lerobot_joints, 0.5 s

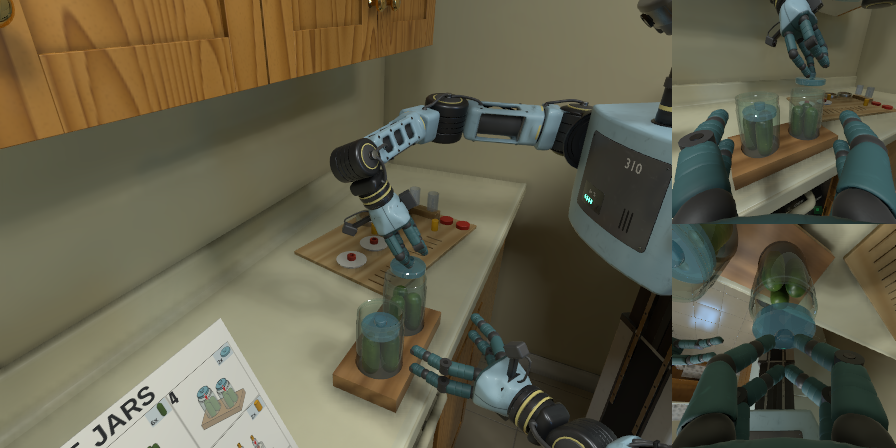R joints 96 14 -98 68 -57 104 -34, 436 -47 202, -51 0 -86, 0 -100 1, 16, tips 18 -15 130, 19 17 131, -19 7 128, -19 -6 127. L joints -5 73 -39 121 23 27 114, 406 130 137, 53 -85 0, -85 -53 0, 112, tips 19 66 131, 19 -66 131, -19 -66 131, -19 66 131. Torso joints 807. Base. Camera 576 637 622, 1 -89 -46, -100 0 -3
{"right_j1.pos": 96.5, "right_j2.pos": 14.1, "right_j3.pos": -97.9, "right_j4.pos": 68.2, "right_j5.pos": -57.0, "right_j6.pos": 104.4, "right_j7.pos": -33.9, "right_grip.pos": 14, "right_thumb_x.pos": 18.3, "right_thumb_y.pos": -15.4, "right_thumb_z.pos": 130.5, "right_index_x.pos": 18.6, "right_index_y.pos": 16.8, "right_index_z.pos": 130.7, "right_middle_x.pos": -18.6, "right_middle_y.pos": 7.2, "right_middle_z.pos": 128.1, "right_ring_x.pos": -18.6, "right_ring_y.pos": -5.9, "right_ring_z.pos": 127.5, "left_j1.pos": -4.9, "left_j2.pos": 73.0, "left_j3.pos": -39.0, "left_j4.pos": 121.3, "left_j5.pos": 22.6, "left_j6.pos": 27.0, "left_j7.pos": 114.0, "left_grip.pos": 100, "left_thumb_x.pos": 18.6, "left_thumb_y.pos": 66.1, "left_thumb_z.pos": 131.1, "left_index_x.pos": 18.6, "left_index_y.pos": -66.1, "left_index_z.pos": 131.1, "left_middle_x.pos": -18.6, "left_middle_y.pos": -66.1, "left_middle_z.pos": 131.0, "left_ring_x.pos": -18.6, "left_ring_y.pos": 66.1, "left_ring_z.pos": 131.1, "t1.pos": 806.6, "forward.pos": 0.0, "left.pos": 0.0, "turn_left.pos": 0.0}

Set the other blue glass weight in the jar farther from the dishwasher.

{"right_j1.pos": 96.0, "right_j2.pos": 13.8, "right_j3.pos": -98.0, "right_j4.pos": 68.0, "right_j5.pos": -57.4, "right_j6.pos": 103.6, "right_j7.pos": -33.9, "right_grip.pos": 1, "right_thumb_x.pos": 18.3, "right_thumb_y.pos": -8.7, "right_thumb_z.pos": 128.5, "right_index_x.pos": 19.1, "right_index_y.pos": 4.1, "right_index_z.pos": 126.1, "right_middle_x.pos": -18.6, "right_middle_y.pos": 4.9, "right_middle_z.pos": 127.1, "right_ring_x.pos": -18.6, "right_ring_y.pos": -2.7, "right_ring_z.pos": 125.8, "left_j1.pos": -4.9, "left_j2.pos": 73.0, "left_j3.pos": -39.0, "left_j4.pos": 121.2, "left_j5.pos": 22.6, "left_j6.pos": 27.1, "left_j7.pos": 114.0, "left_grip.pos": 100, "left_thumb_x.pos": 18.6, "left_thumb_y.pos": 66.1, "left_thumb_z.pos": 131.0, "left_index_x.pos": 18.6, "left_index_y.pos": -66.1, "left_index_z.pos": 131.1, "left_middle_x.pos": -18.6, "left_middle_y.pos": -66.1, "left_middle_z.pos": 131.1, "left_ring_x.pos": -18.6, "left_ring_y.pos": 66.1, "left_ring_z.pos": 131.0, "t1.pos": 806.7, "forward.pos": 0.0, "left.pos": 0.1, "turn_left.pos": 0.0}
